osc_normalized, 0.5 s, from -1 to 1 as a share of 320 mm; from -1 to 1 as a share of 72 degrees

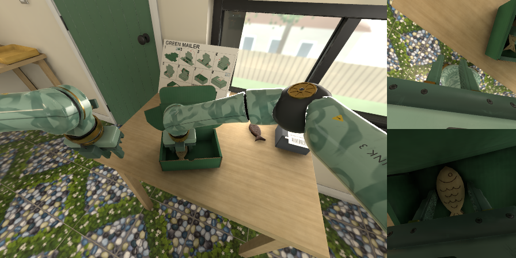R 545 50 19, 21 1 -98, 7 -100 1, 59. L 439 240 137, 21 0 -98, 1 -100 1, 30. Base. Head 0 46. Camera 185 0 506, 70 0 -72, 0 -100 0

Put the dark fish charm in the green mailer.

[-0.037, -0.010, 0.164, 0.000, 0.000, 0.000, -0.07, 0.000, 0.000, 0.000, 0.000, 0.000, 0.000, 0.46, 0.000, 0.000, 0.000, 0.000, 0.000]
